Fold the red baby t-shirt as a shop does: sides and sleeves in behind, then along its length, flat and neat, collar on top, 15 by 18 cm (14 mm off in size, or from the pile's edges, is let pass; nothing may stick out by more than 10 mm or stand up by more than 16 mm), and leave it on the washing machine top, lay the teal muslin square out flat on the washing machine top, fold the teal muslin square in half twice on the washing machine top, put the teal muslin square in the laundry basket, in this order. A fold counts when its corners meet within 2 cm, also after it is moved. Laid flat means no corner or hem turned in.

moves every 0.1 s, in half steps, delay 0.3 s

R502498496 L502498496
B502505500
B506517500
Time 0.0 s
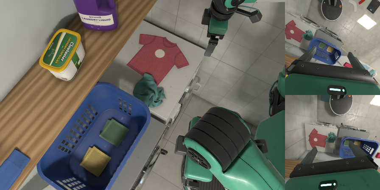C569 R556665360501600500480500402110e640641384 L527640262499600500480500402110e588628204

L501500492 B511531500
B514539500
B514536500
B509524500
hold
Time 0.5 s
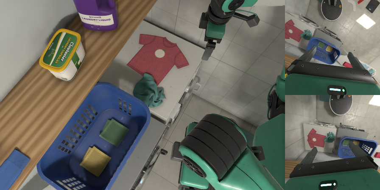C569 R549665348501600500480500402110e633641374 L520640250499600500480499402110e582628194

hold
hold
hold
hold
hold
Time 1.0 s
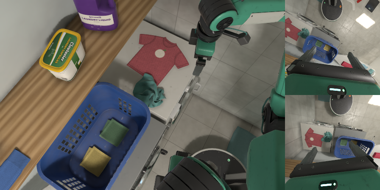C569 R549665347500600499480499402110e631642370 L520640250499600499479499402110e579628190

hold
hold
hold
hold
B500500500
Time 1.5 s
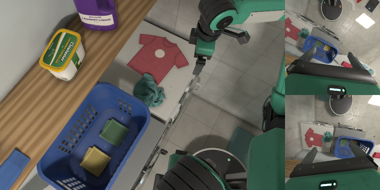C569 R546665343501600500480500402110e630641369 L516641245500600500480500402110e578628189

R500500500
R496504504502502500500
R500510520502504500500
R510518545502504500500
R516526568502506502500e515530539
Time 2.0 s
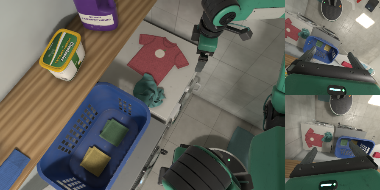C569 R546666346501600500479500402110e630641370 L517640246499600500480500402110e578628189

R519536584504508502500e516540548
R520546594504510502500e520546554 L504498500
R522558598504510500500e523554556
R524568602504510500500e527562558
R527582605506510499500e529574561
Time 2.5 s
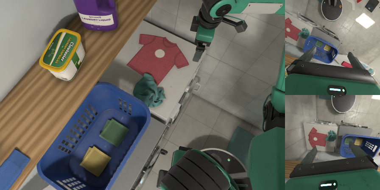C569 R550674364500600502473502404110e635650380 L518640247499600500480500402110e578628189

R531590605506510499500e529582561
R536604603504510498500e531590561
R536612595504508498500e529598557
R535620585506506497500e530604551
R534626573e527608542
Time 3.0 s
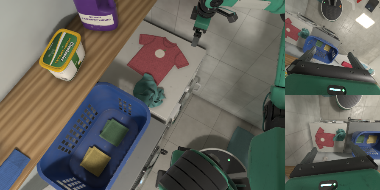C569 R556697392501600505465505407110e644671396 L517640246499600500480500402110e578628189

R531628559504502496500e525610536
R528628545504502496500e520614530
R523628532504500496500
R520624520
R517616509502496498500
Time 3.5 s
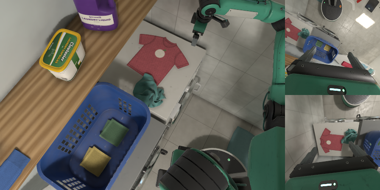C569 R564735411504600509462510408110e652700408 L517640247499600500480500402110e578628189

R514606499502496500500
R509594493502496500500
R505582486502496500500e504574494
R503570484502496500500e505570492
R501558482502496502500e499558492
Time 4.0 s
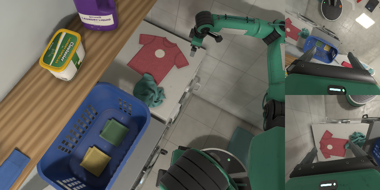C569 R567762413504599511465511407110e655728409 L517640247499600500480500402110e578628189

R501544484502496502500e501542492
R501532486e500530494
R501520490e498518496
R502508494
hold
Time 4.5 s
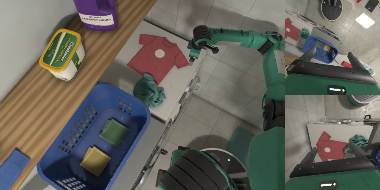C569 R567777409502599512468512406110e656743407 L517640247499600500480500402110e578628189

hold
hold
hold
R502496496
R504494494
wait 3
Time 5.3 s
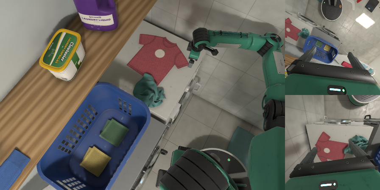C569 R567777409502599512468512406110e656744407 L517640247499600500480500402110e578628189

R502500496
R501512490
R496536478504500500500e497530494
R489564461506500502500e493552487
R481588438507500507500e488572479
R473600411507496511500e482588470
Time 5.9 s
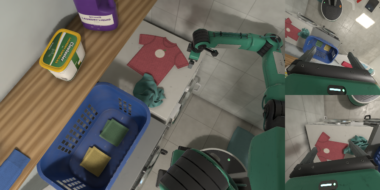C569 R567781407502599513468513406110e656747406 L517640247499600500480500402110e578628189

R461602384507494517500e475600462
R451592359506492521500e466604455
R445574339504488526500e458600448
R444550329499486532500e454594444
R446526327495486536500e455586442
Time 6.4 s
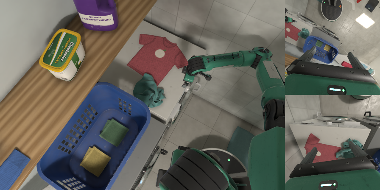C569 R558806382490598519469515406110e650770398 L517640247499600500480499402110e578628189

R455506340493488534500e456572444
R465492363492488529500e462554453
R477486394492490523500e471538463
R488488433495494516500e482524476
R496492472
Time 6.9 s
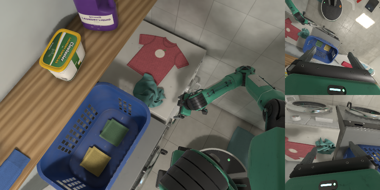C569 R545812340461591513477504403110e639791383 L517640246499600500480500402110e578628189

hold
hold
hold
hold
hold
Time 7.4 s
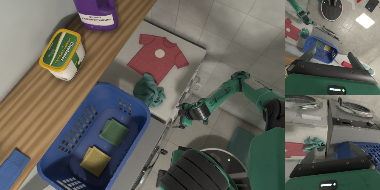C569 R543810331455589510480500402110e636794380 L517640247499600500480500402110e578628189

L502500496
L498506502502500500500
L489518511504500498500
L478536524506500497500
L467554537508498495500
L460572551511498493500
L457588563513498491500e435532507
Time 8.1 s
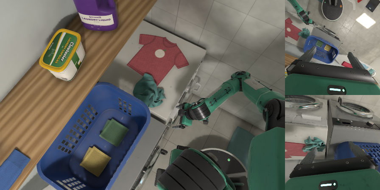C569 R543810331455589510480500402110e636794380 L516643248500600502480502402110e576629189

L458602571517496489500e425540504
L461616579521494488500e421548505
L467626588523494484500e417556507
L476634596526492480500e411566511
L488636599528488478500e411572507
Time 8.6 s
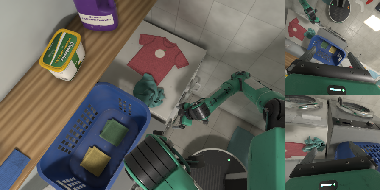C569 R543810331455589510480500402110e636794380 L504666265508599513483514402110e560638191

L500636600530484474500e413582503
L514630599530482472500e417588503
L524622596531478468500e421596503
L532612593531476466500e426602502
L539602588531476464500e432606500
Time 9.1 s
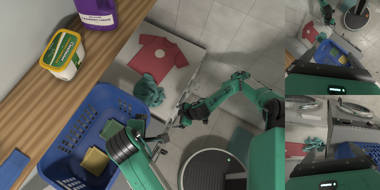C569 R543810331455589510480500402110e636794380 L500702291525590537498539408110e538657193

L544588580529474462500e440608499
L544574570525472462500e448608498
L543560562523472460500e456608496
L540548553523474462500e464604497
L535540543521474464500e472596496
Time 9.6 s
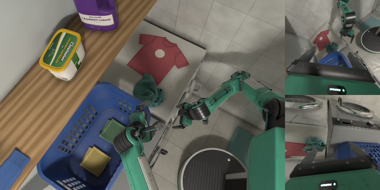C569 R543810331455589510480500402110e636794380 L510731317539563567536556426110e521683193

L529530535517476467500e478588496
L524522526515480469500e484578497
L518516520512482473500e490564495
L515512513508486479500e494552498
L511506509507488485500e494546500
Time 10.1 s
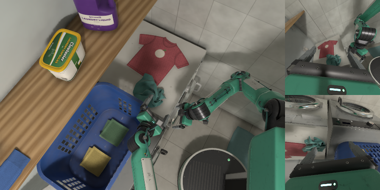C569 R543810331455589510480500402110e636794380 L518741328539540583566551445110e515706191

L508502505505492488500
L504500500
hold
hold
L502498496
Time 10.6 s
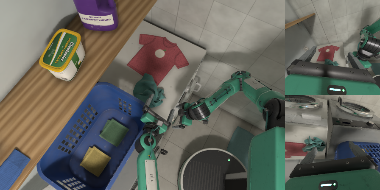C569 R543810331455589510480500402110e637793380 L521743332535528589579543456110e514715190

hold
R502498496
L504498498502498498500
L504500500502496494500
L506502502503494490500
L508504505505490486500
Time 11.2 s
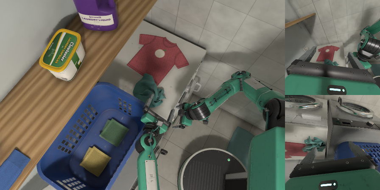C569 R543810331455589510480500402110e637793380 L521744332535528590579543456110e514715190

L509506507508488481500
L507508507508484477500e501558492
L508508505508482473500e503568492
L506510504511478469500
L504512502511476463500
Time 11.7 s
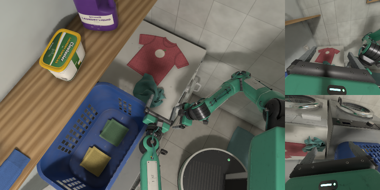C569 R543810331455589510480500402110e637793380 L522746334529519594589532466110e513724189

L500514498511472459500
L497516492512470455500
L491520485512468451500
L486524479512466447500
L482528470513462445500e540602481
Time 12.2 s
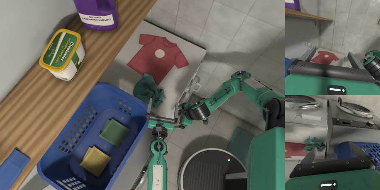C569 R543810331455589510480500402110e637793380 L522750334507501600600496493110e516744186

L479536460511460443500e544596478
L476542452511460441500
L475552442511458439500
L476560432509456439500
L478568422507456438500
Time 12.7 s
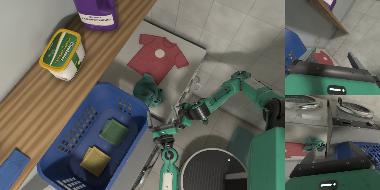C569 R543810331455589510480500402110e637793380 L517758327474496597585451521110e527771180

L483574412507456440500
L490582403507454440500
L498586400505452442500
L509590394503452442500e591566471
L517588391502454446500e591556469
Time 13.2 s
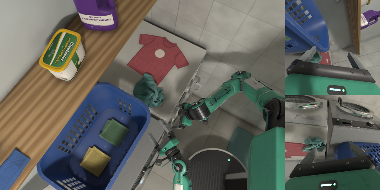C569 R543810331455589510480500402110e637793380 L512780303438518576526413541110e546794172

L525586390500454448500e589548469
L533580390498456452500e587540473
L541574395498458456500e582532475
L546568400495460459500e578526474
L548560404495462463500e572520478
